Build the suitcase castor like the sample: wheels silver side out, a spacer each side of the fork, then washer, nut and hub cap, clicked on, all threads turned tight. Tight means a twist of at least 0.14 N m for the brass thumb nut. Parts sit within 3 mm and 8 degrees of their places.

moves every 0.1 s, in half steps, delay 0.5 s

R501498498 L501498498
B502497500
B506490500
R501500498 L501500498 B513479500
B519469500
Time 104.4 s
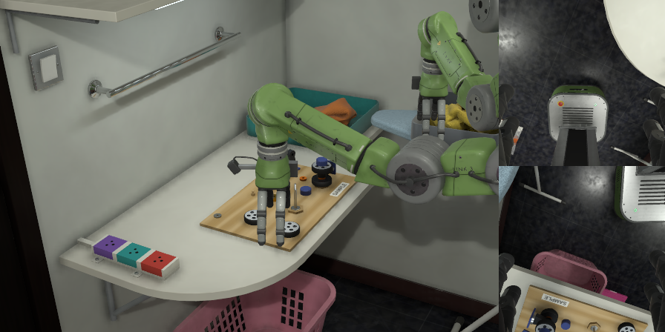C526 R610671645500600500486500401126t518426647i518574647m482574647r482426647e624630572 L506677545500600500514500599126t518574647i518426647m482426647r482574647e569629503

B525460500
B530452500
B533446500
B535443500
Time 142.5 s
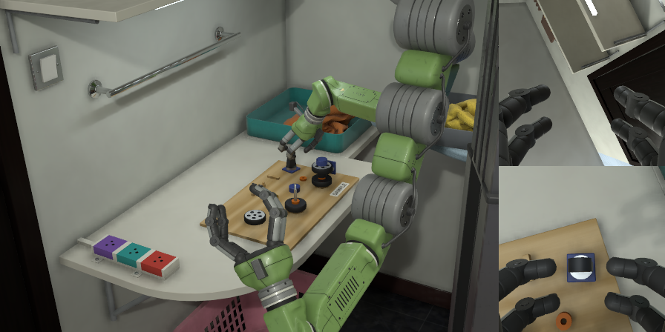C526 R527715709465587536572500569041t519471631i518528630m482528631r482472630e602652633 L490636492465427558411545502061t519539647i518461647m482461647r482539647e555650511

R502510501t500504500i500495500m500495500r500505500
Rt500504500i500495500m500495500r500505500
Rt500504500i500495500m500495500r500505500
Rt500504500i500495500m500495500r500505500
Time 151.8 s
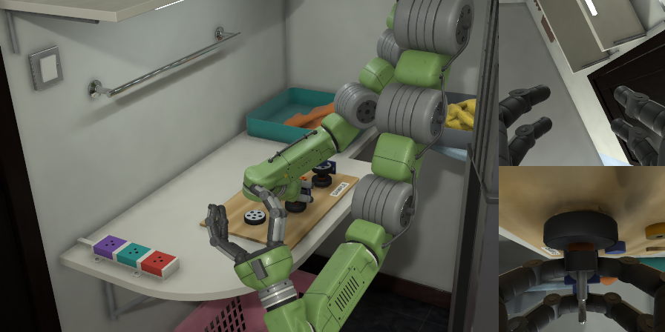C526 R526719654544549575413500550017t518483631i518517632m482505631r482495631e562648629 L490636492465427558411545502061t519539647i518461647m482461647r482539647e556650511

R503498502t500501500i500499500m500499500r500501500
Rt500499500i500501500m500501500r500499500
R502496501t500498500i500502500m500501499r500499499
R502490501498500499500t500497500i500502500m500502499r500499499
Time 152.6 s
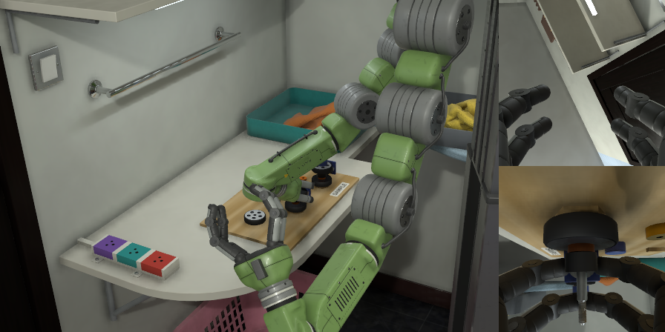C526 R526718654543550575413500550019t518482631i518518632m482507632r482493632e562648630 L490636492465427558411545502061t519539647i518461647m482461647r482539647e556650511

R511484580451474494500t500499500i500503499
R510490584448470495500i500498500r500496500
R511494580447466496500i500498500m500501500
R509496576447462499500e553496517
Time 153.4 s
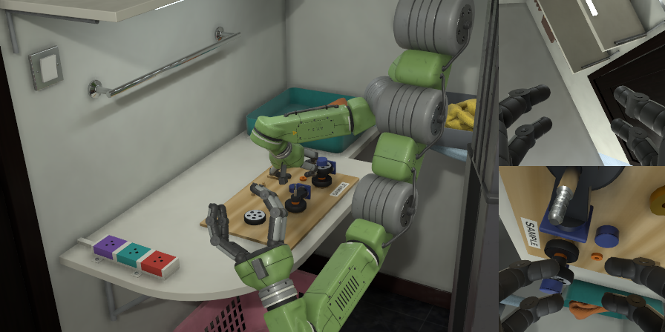C526 R528711674531579553405523522037t518474631i518527631m482526631r482474631e584649641 L490635492465427559411545502061t519539647i518461647m482461647r482539647e556650511

R509528563460460512500e487502520
R508544547467464512500e485504522
R506550528474472513500
R504548511481480511500
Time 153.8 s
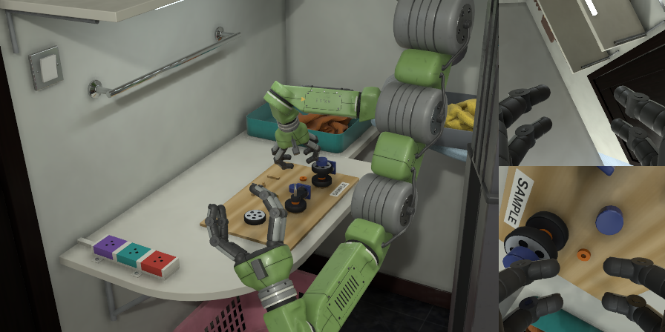C526 R529711689516595528403521485036t518474631i518526631m482526631r482474631e590647643 L490636492465427558411545502061t519539647i518461647m482461647r482539647e555650511

R503538502488486508500
R503524500493492505500
R503512500
R502502501
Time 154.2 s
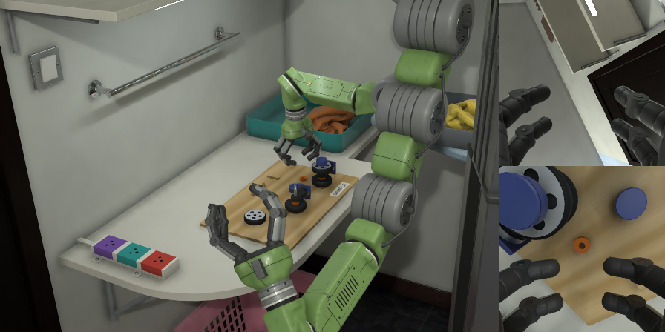C526 R529720698504600505410506457036t518474631i518526631m482526631r482474631e587648647 L490636492465427558411545502061t519539647i518461647m482461647r482539647e555650511

hold
hold
R500508500t500505500i500495500m500495500r500505500
R500516500
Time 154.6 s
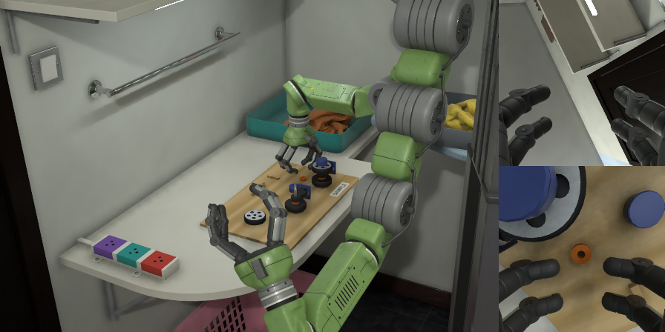C526 R530725698500600499413499451036t518474631i518526631m482526631r482474631e586649648 L490636492465427558411545502061t519539647i518461647m482461647r482539647e555650511

R500522500501500498500i500495500m500495500r500505500
R502522501t500502500i500495500m500495500r500505500
R502518501t500502500i500495500m500495500r500505500
R503512500t500502500i500495500m500495500r500505500
Rt500503500i500495500m500495500r500505500
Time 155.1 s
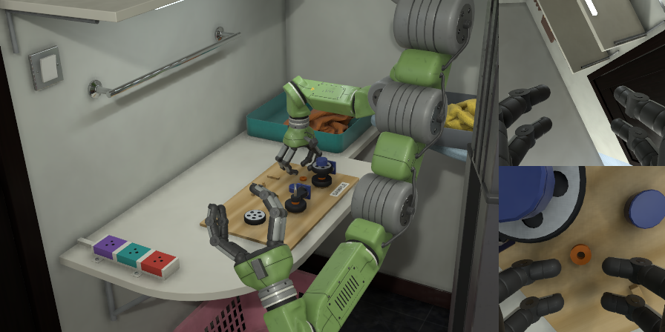C526 R529727698500600499413500451031t518477631i518524631m482524631r482476631e586649648 L490636492465427558411545502061t519539647i518461647m482461647r482539647e555650511

Rt500504500i500495500m500495500r500505500
R502500501t500504500i500495500m500495500r500505500
Rt500504500i500495500m500495500r500505500
Rt500499500i500499500m500495500r500505500
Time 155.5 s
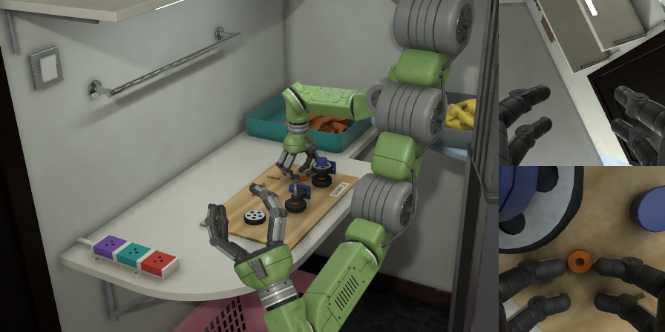C526 R529731698501600500413501451022t518480631i518518631m482518631r482482631e585650649 L490636492465427558411545502061t519539647i518461647m482461647r482539647e555650511

Ri500500499m500495500r500505500
Rm500495500r500505500
Rt500503499i500497499m500499499r500501499
Rt500505498i500494498m500497497r500503497
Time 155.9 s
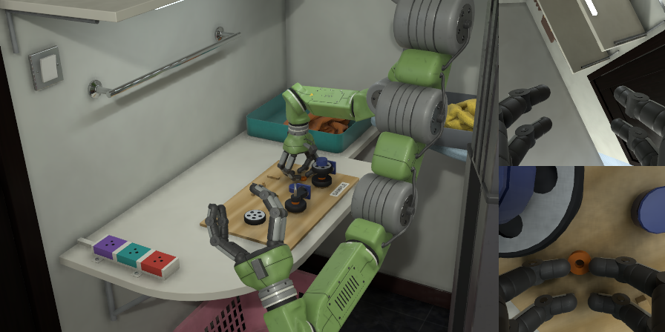C526 R529731698501600500413500451014t518483631i518514631m482511631r482489631e585650649 L490636492465427558411545502061t519539647i518461647m482461647r482539647e555650511

Rt500505498i500493497m500496497r500504497
Rt500505498r500504497
R503498500500498500500i500492496m500496498
R503484500500496500500
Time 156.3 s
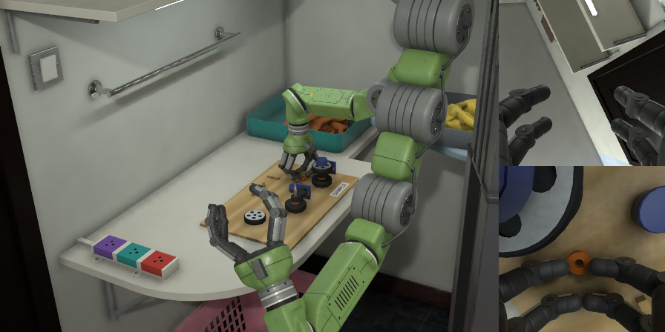C526 R529731698501600500413501451015t518482631i518514631m482507631r482493631e585650649 L490636492465427558411545502061t519539647i518461647m482461647r482539647e555650511

R501466498502490501500r500504498
R497442488502476501500
R492430468500462500500
R483440441498446499500
R479460417498436499500
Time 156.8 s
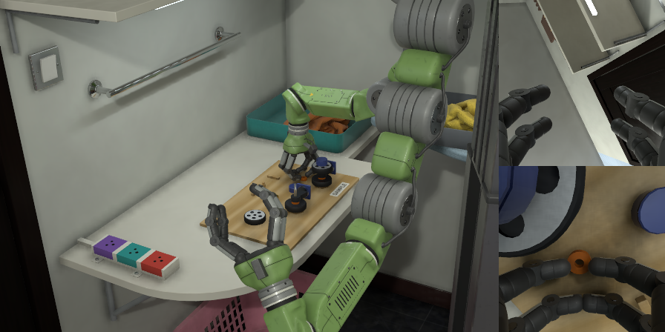C526 R529731698501600500413501451014t518483631i518513631m482506629r482494629e585650649 L490636492465427558411545502061t519539647i518461647m482461647r482539647e555650511

R476474407498430499500
R478478409497430500500
R477480410497430500500
R478480411497432500500
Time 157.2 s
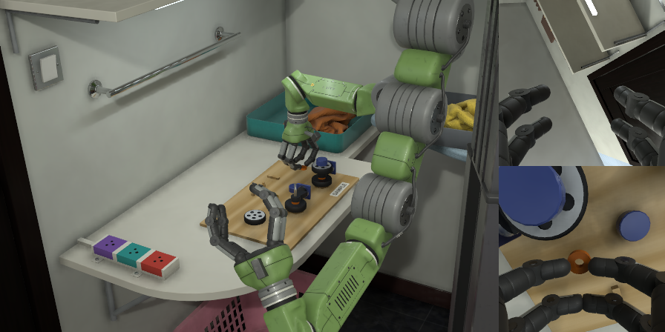C526 R527718692500600501429501430014t518483631i518513631m482506629r482494629e589647645 L490636492465427558411545502061t519539647i518461647m482461647r482539647e555650511

R478480411497436500500e505486497
R479480414497440500500e501484498 Le500506503
R480482423499452502500
R484486434499464502500
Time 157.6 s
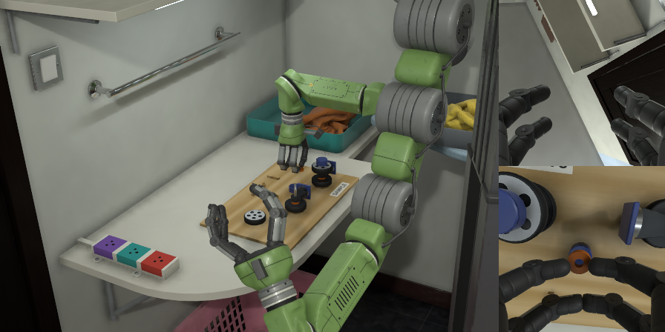C526 R522712672500600501471501404014t518483631i518513631m482506629r482494629e593646642 L490636492465427558411545502061t519539647i518461647m482461647r482539647e555650511

R487490452497478500500
R494498469497486500500
R498500486
hold
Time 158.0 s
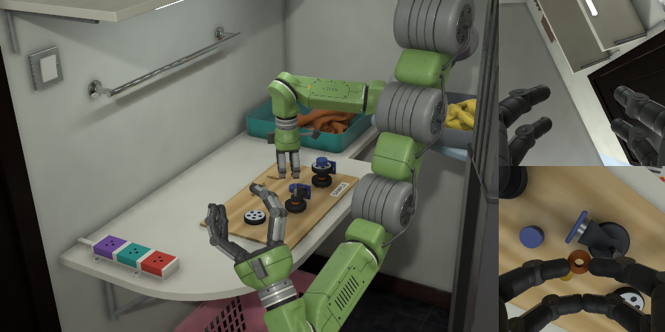C526 R518709656500600501510501400014t518483631i518513631m482506629r482494629e594643641 L490636492465427559411545502061t519539647i518461647m482461647r482539647e555650511

hold
hold
R512502504501500498500
R519506508503500500500
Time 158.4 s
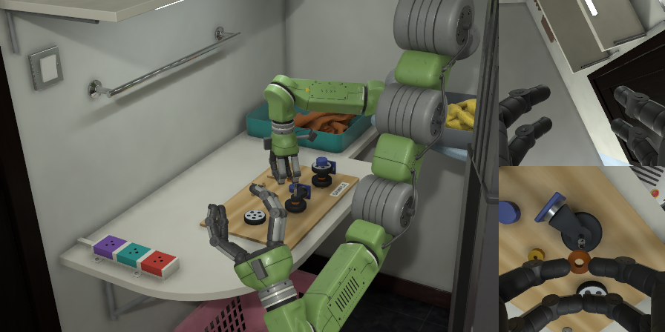C526 R516708647500600500525500403014t518483631i518513631m482506629r482494629e593643641 L490636492465427558411545502061t519539647i518461647m482461647r482539647e556651511

R518512506
R510518503503500500500
R504518501
R502518501
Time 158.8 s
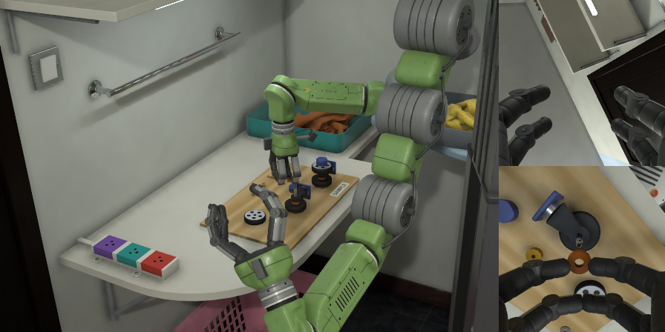C526 R516707647500600500525500403014t518483631i518513631m482506629r482494629e593643641 L490636492465427558411545502061t519539647i518461647m482461647r482539647e556651511

R502520501
R502524501
R503528502
R502528501
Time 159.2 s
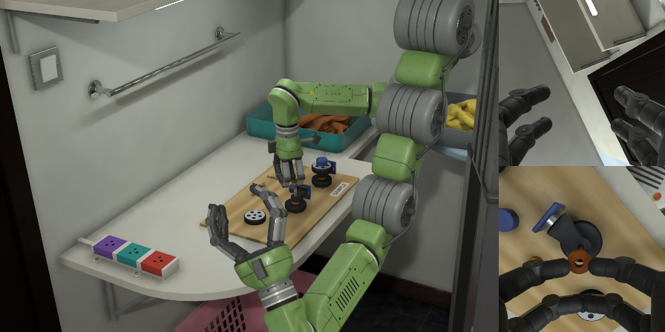C526 R518710647500600502525502403014t518483631i518513631m482506629r482494629e595643641 L490636492465427558411545502061t519539647i518461647m482461647r482539647e556651511

R503526502
R502518501
R502508501
hold
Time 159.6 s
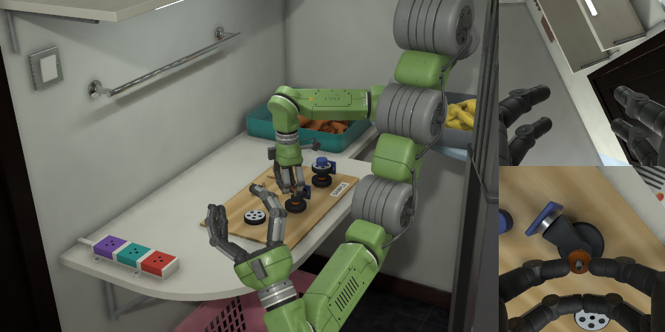C526 R518715647501600502525502403014t518483631i518513631m482506629r482494629e595645641 L490636492465427558411545502061t519539647i518461647m482461647r482539647e556651511

hold
Rt500503499i500496498m500498499r500502499
R502498501t500500499i500499500m500499500r500501500
Rt500499500i500501500m500501500r500499500
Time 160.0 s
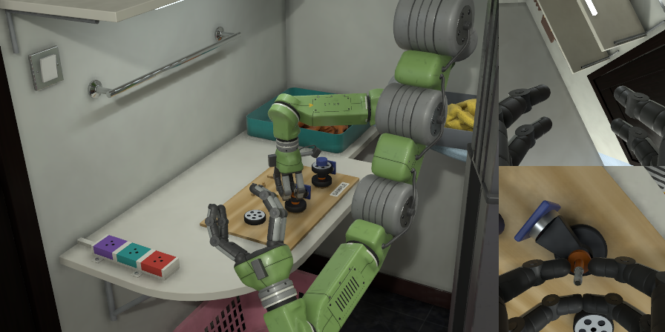C526 R518720647501600502525502403014t518483631i518513631m482506629r482494629e594646641 L490636492465427558411545502061t519539647i518461647m482461647r482539647e556651511

R502494501t500498500i500502500m500502500r500498500
R497486500499496502500t500497500i500503500m500503500r500498500
R490478497499490502500t500494500i500507500m500511500r500489500
R475486490500476500500t500490501i500512500m500516501r500483501
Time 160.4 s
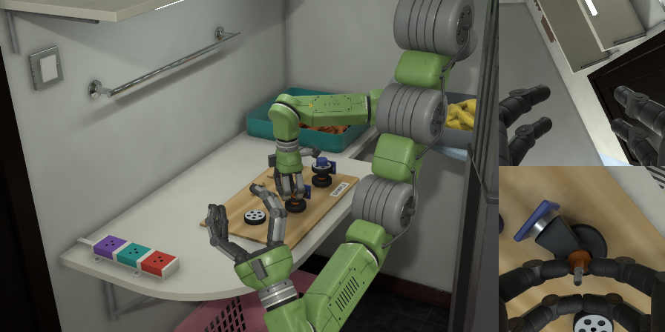C526 R518720647501600502525502403014t518483631i518513631m482506630r482494630e594646641 L490636492465427558411545502061t519539647i518461647m482461647r482539647e556651511

R460500483498462499500t500487501i500516500m500520501r500480501
R448508479498448499500t500487505i500517507m500520506r500480506
R445510479498440499500t500486512i500514512m500516511r500484511
R449510480497442500500i500509510
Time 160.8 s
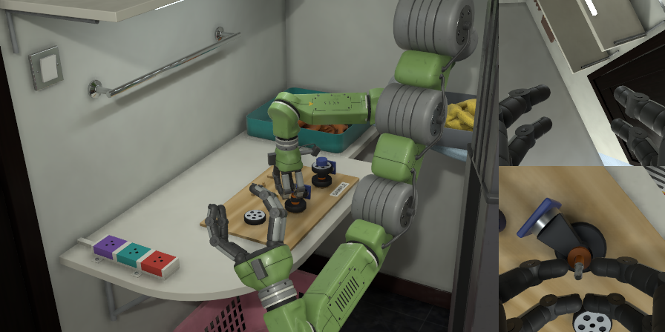C526 R518718647500600502527502404019t518481631i518516631m482509630r482491630e594646641 L490636492465427558411545502061t519539647i518461647m482461647r482539647e556651511

R454510481497446500500t500496506i500505506m500507507r500493507
R460508483499456502500t500498502i500502502
R464506484499464502500t501500500
R473510489499476502500
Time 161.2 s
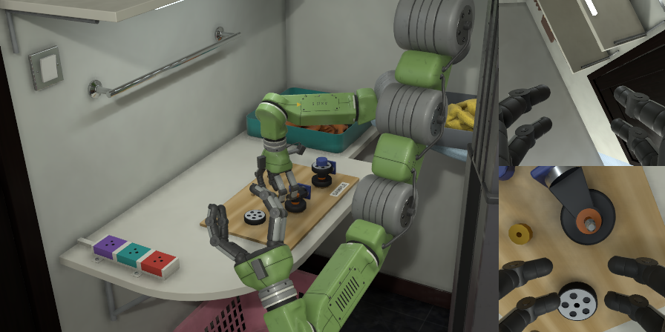C526 R507718643501600502559501419057t518463638i518536638m482535637r482465636e583645641 L490636492464427558411545502061t519539647i518461647m482461647r482539647e556651511

R482512494499486502500t500501499
R493510499499494502500
hold
hold
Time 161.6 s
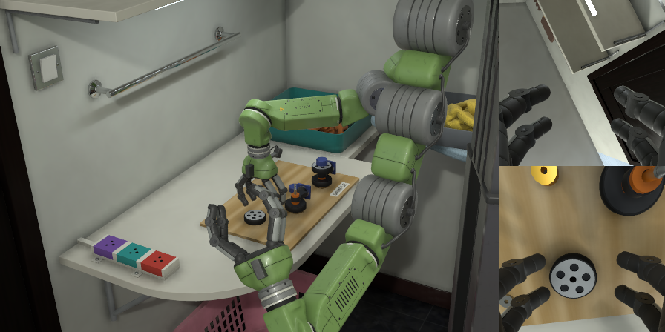C526 R499720639501600501581500441067t518458644i518541644m482541643r482459643e576645641 L490636492464427558411545502061t519539647i518461647m482461647r482539647e556651512

hold
R502498501
hold
hold
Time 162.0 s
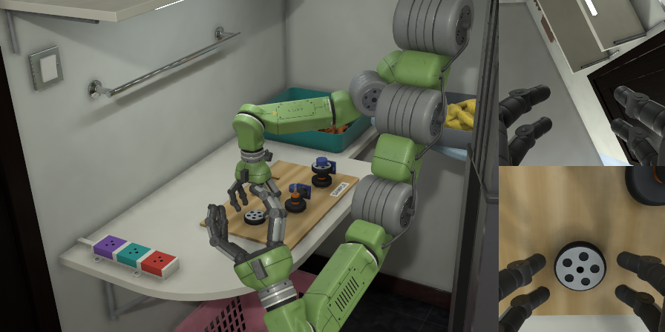C526 R495722638500600500586500449066t518459643i518541644m482542643r482458643e571645640 L490636492464427558411545502061t519539647i518461647m482461647r482539647e556651512

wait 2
R502512501500498500500t500504494i500495493m500495493r500505493
R500524500t500505493
R502532501t500504494i500496493m500496493r500504493
R499530502t500502496i500496493m500496493r500504493
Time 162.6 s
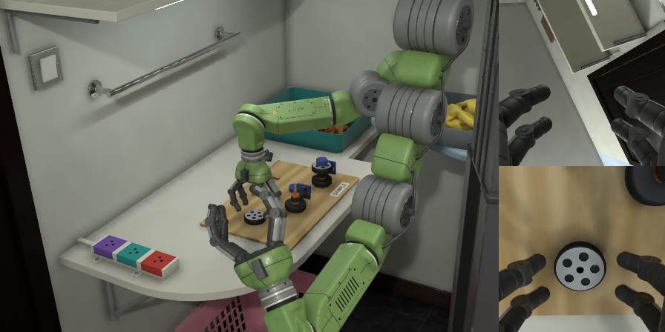C526 R495722638500600500586500449066t518459643i518541644m482542643r482458643e571645640 L490636492465427558411545502061t519539647i518461647m482461647r482539647e556651511

R502526501i500496494m500495494r500505494
R502516501t500501499i500496496m500495496r500505496
R504508501t500502497i500496498m500495498r500505498
R504502501t500503496i500501500r500499500
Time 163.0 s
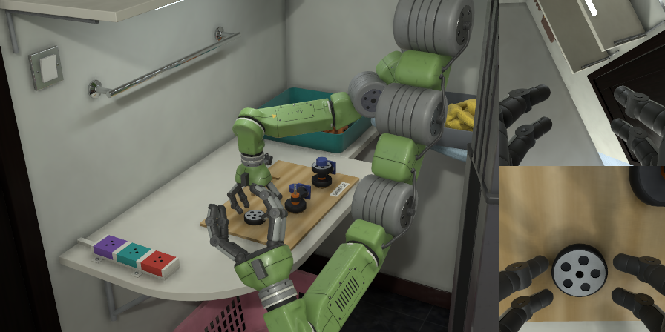C526 R495726638500600500586500449057t518463638i518536637m482537637r482464637e570645640 L490636492465427558411545502061t519539647i518461647m482461647r482539647e556651512

Rt500504497m500500499
Rt500504498m500501500
Rt500501501i500498499m500498499r500503499
Rt500503501i500492498m500491498r500508498
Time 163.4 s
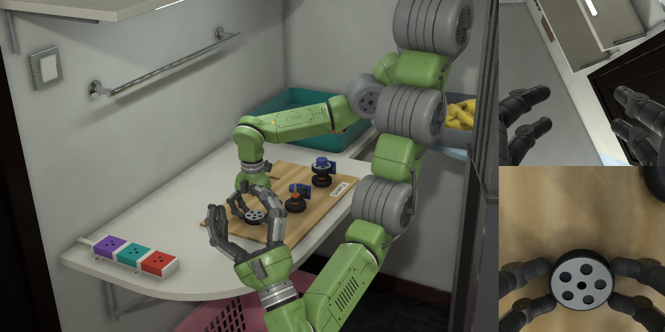C526 R495730638500600500586500449051t518465635i518532631m482531631r482468631e569646640 L490636492465427558411545502061t519539647i518461647m482461647r482539647e556651512

Rt500506499i500487496m500486496r500513496
R502496501t500508497i500487495m500486495r500514495
R506484502i500489496
R513466503500498500500
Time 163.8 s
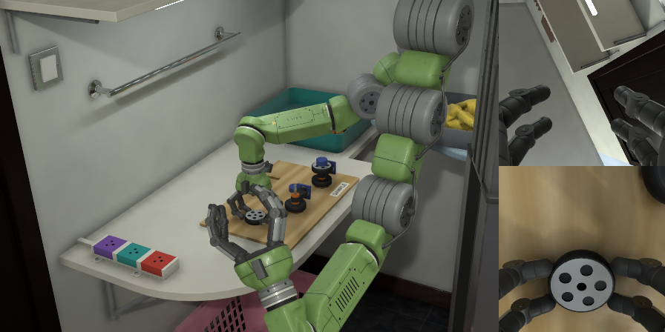C526 R495731638500600500586500449048t518469631i518533631m482531630r482467631e569646640 L490636492465427558411545502061t519539647i518461647m482461647r482539647e556651512

R538450507500494500500
R561442510500490500500
R577436512500488500500e580484502
R580434512500488500500e580478502
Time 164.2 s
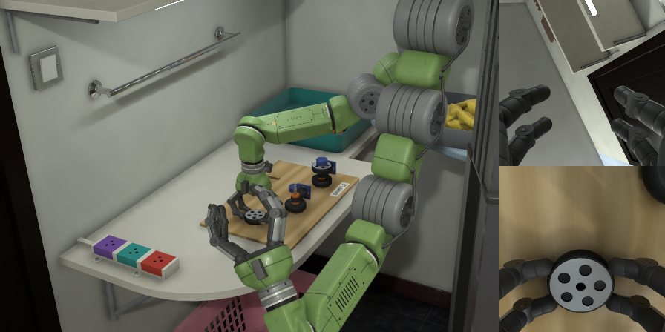C526 R495729638500600500586500449045t518468632i518530630m482529630r482469630e570646640 L490636492465427558411545502061t519539647i518461647m482461647r482539647e556651512

R573442511500488500500e570476502 Le500502500
R559454509500490497500
R542470508500494497500
R528482507
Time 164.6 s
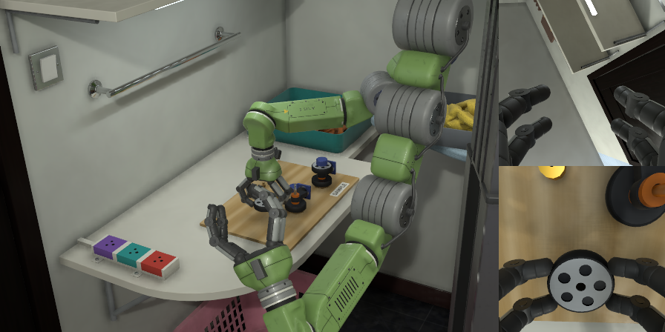C526 R506718639500600500589500455045t518468632i518530630m482529630r482469630e583644641 L490636492465427558411545502061t519539647i518461647m482461647r482539647e556650511

R518492504
hold
hold
R502500501
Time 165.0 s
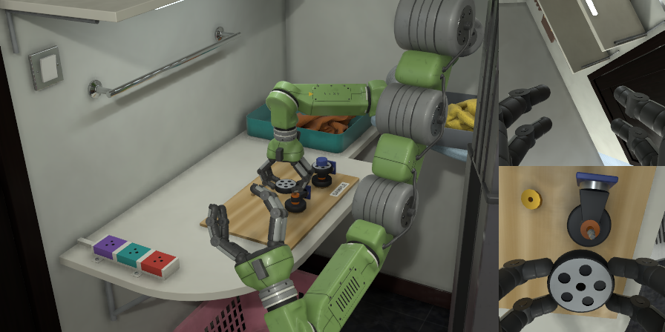C526 R517708641499600500592500460045t518468632i518530630m482529630r482469630e594641641 L490636492465427558411545502061t519539647i518461647m482461647r482539647e556651511

hold
hold
R506500512
R511500521
R515502532
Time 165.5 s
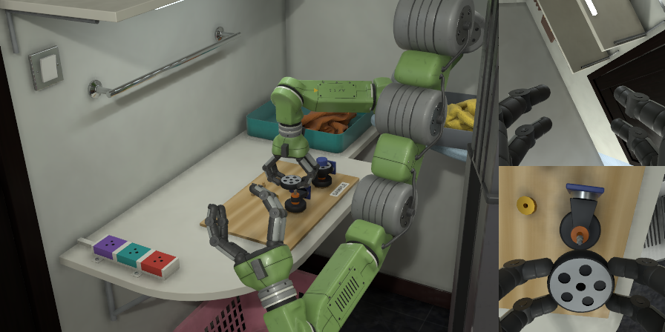C526 R520707641500600500592500461045t518468632i518530630m482529630r482469630e597640641 L490636492465427558411545502061t519539647i518461647m482461647r482539647e556651511

R515504535
R513510528
R508516516
R505518507
R503516502
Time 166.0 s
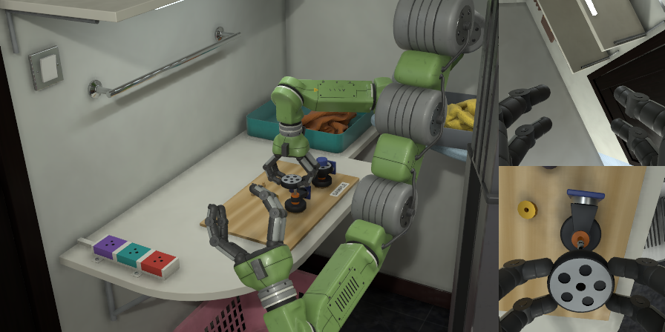C526 R521707644500600500592500461045t518468632i518530630m482529630r482469630e598640641 L490636492465427558411545502061t519539647i518461647m482461647r482539647e556651511

R502516501
R502520501
R502524501
R502524501
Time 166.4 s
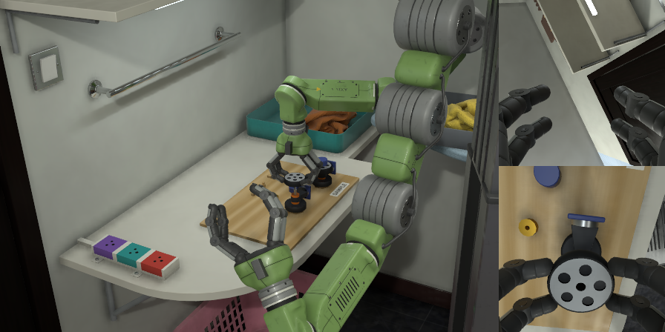C526 R523710649500600500592500461045t518468632i518530630m482529630r482469630e599640640 L490636492465427558411545502061t519539647i518461647m482461647r482539647e556651511

R503522502
R502516501
R502508501
hold
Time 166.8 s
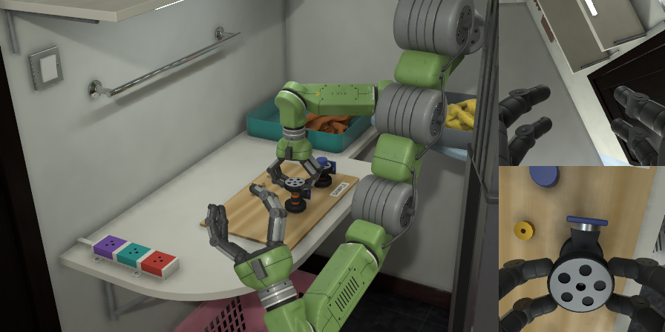C526 R523714649500600500592500461045t518468632i518530630m482529630r482469630e599642640 L490636492465427558411545502061t519539647i518461647m482461647r482539647e556651511

R504500501
hold
Rt500509496i500489497m500487496r500513496
hold
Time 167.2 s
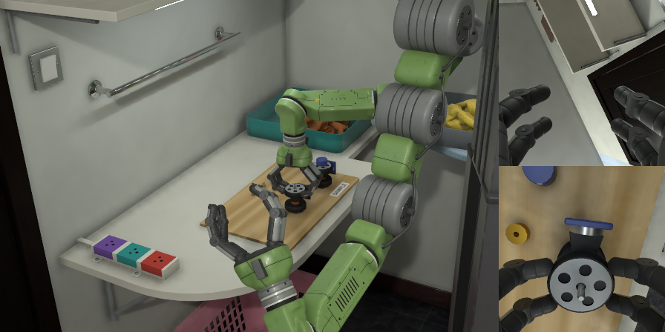C526 R523718649500600500592500461045t518468632i518530630m482529630r482469630e598643640 L490636492465427558411545502061t519539647i518461647m482461647r482539647e556651511

hold
hold
Rt500508497i500490497m500488496r500511496
R502498501t500504499i500495499m500494499r500505499
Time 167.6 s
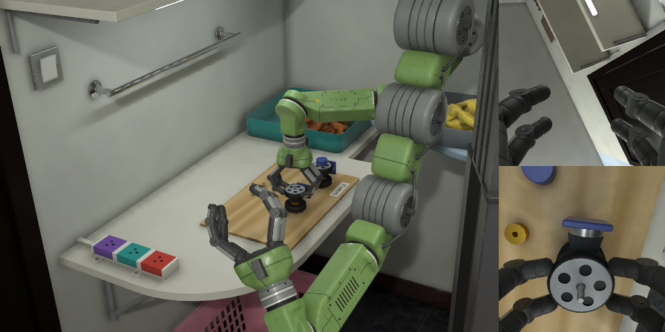C526 R523718649500600500592500461045t519468632i518530630m482529630r482469630e599643640 L490636492465427558411545502061t519539647i518461647m482461647r482539647e556651511

R502496501t500500501i500500501m500500501r500500501
R502494501t500499501i500501500m500501500r500499500
R502482501500496500500t500498503i500502500m500502500r500499501
R499466502500490500500t500498503i500502501m500502500r500498502
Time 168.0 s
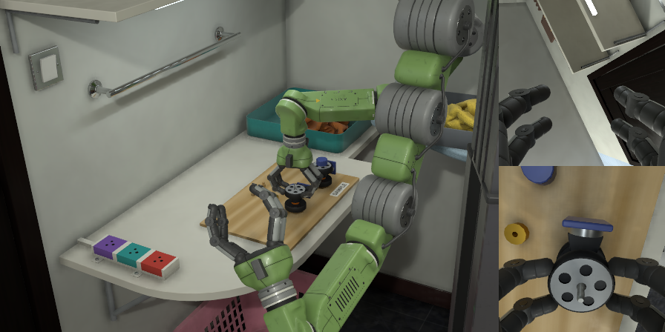C526 R523718649500600500592500461045t519469632i518530631m482529630r482470630e599643640 L490636492465427558411545502061t519539647i518461647m482461647r482539647e556651511

R483450499500478500500t500498503m500502501r500498502
R461446497500464500500t500499501i500502503m500503503r500498503
R429472493500446500500t500500499m500503504
R409506489500436500500t500500499i500501502r500499501
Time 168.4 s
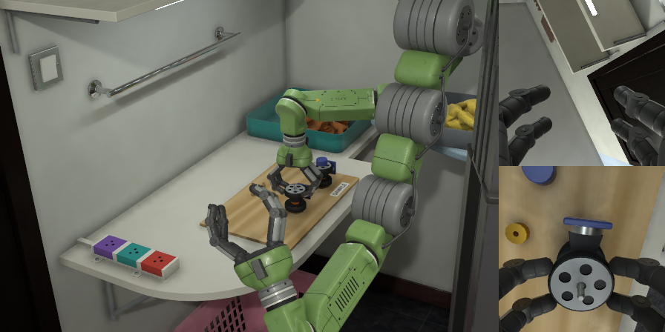C526 R523717649500600500592500461048t519468633i518532631m482530631r482468631e599643640 L490636492465427558411545502061t519539647i518461647m482461647r482539647e556651511

R402524489499430502500t500500499m500501501
R403526490499430502500t500499500
R406524490499430502500
R407524488499430502500
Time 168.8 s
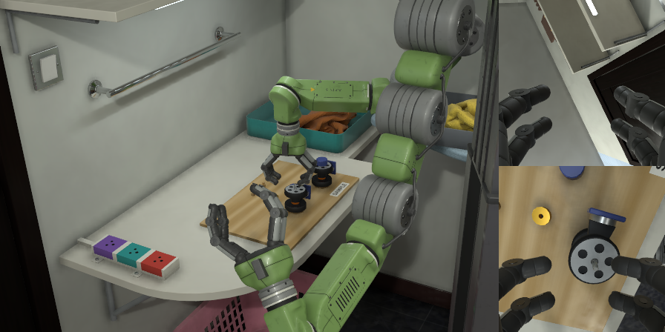C526 R517708648500600500598500480052t519466636i518534634m482533633r482465634e595640641 L490636492465427558411545502061t519539647i518461647m482461647r482539647e556651511

R409524489500434503500
R411526490500440503500
R428534491499452502500
R451542494499464502500
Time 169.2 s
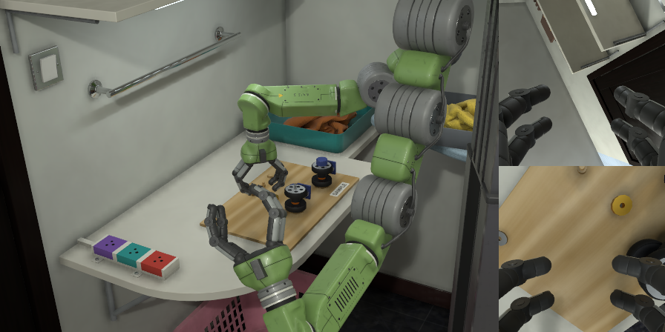C526 R494713645501600500593499535053t519465635i518535635m482535635r482465635e570639642 L489636492464427558411545502061t519539647i518461647m482461647r482539647e556651511

R478540498499478504500
R494532501499488504500
R503518502
hold
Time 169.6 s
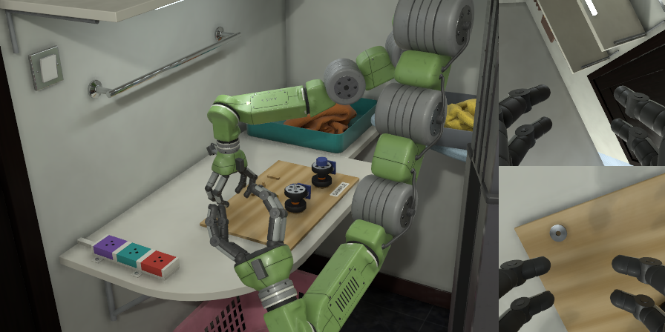C526 R478718643501600500573499569054t519465635i518535635m482535635r482465635e554636642 L490636492464427558411545502061t519539647i518461647m482461647r482539647e556651512

hold
hold
R502506501t500502497i500498496m500497496r500503496
R502510501t500505496i500495496m500495496r500505496
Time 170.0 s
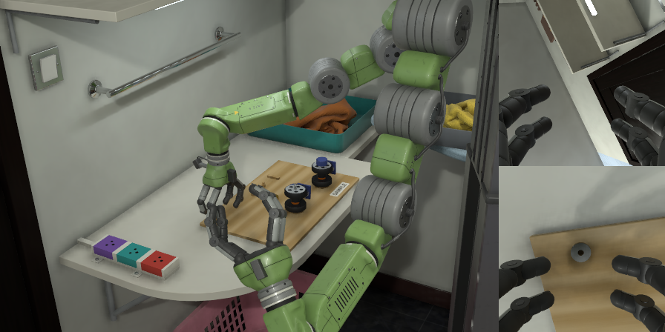C526 R473726642500600500562500579054t519465635i518535635m482535635r482465635e545635641 L490636492465427558411545502061t519539647i518461647m482461647r482539647e556651512

R502510501m500495497r500505497
R500508503i500496499m500496499r500504499
R503510502i500496500m500495500r500505500
R503510502t500501500i500495500m500495500r500505500
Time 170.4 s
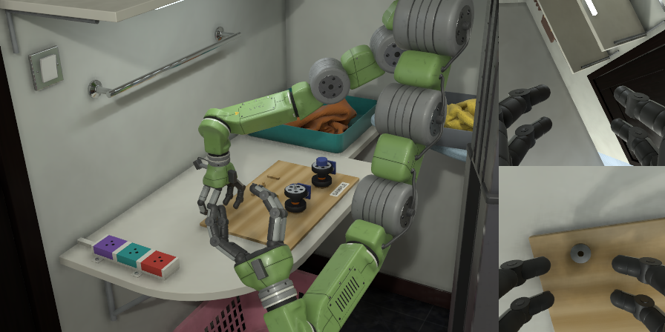C526 R473727642500600500562500579052t519466634i518534634m482534634r482466634e545636642 L490636492465427558411545502061t519539647i518461647m482461647r482539647e556651512

R502512501t500502500i500495500m500495500r500505500
R502510501t500506500i500495500m500495500r500505500
R502508501i500495500m500495500r500505500
R503506502t500504500i500495500m500495500r500505500
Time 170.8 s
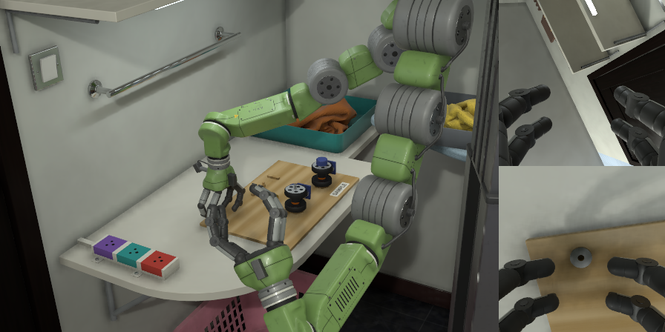C526 R473729642500600500562500579043t519470631i518529631m482528631r482472631e544636642 L490636492465427558411545502061t519539647i518461647m482461647r482539647e556651512

R502504501t500503500i500495500m500495500r500505500
R502504501t500504500i500495500m500495500r500505500
Rt500504500i500495500m500495500r500505500
Rt500504500i500495500m500495500r500505500
